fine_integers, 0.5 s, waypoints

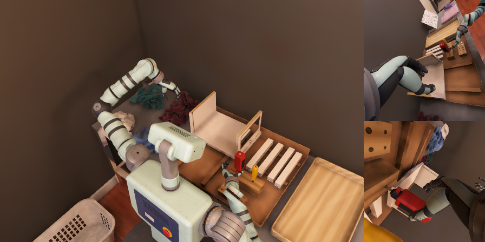R 434 -26 177, 96 1 -28, -1 100 -1, 72, tips 13 -3 105, 18 82 106, 4 82 105. L 412 341 477, 0 0 -100, -58 82 0, 34, tips 13 -16 104, 17 -62 105, 3 -63 105. Base. Camera -336 -485 1373, 50 52 -69, 65 -75 -9
43376,-2637,17707,-104,18549,0,7229,1275,-294,10456,1788,8212,10576,365,8177,10526,41187,34142,47742,9470,-29924,4,3389,1276,-1587,10420,1742,-6214,10503,317,-6258,10533,0,0,0

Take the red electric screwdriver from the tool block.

45240,-2601,17160,-106,18554,1,7220,1276,-287,10461,1782,8208,10578,363,8187,10525,41281,34020,47747,9418,-30013,-59,3453,1200,-1548,10466,1832,-6212,10475,315,-6253,10553,8,-19,0
